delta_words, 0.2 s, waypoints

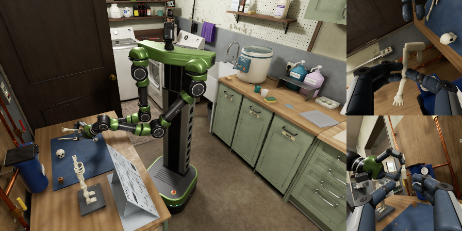R -570 854 1091, -37 -38 -84, -93 17 34, 35, tips 0 -26 146, 12 25 147, -12 25 147. L -616 797 1013, -92 13 36, -8 85 -51, 4, tips 0 11 128, 12 -10 130, -12 -11 130. Base. Camera 1069, 1 55 83, 100 -2 0

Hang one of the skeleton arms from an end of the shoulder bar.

R left 2 up 1 near 3 open 1t500500500i500501499m500500500 L right 0 tipaway 0 close 4t500492496i500508496m500507496 B500500500
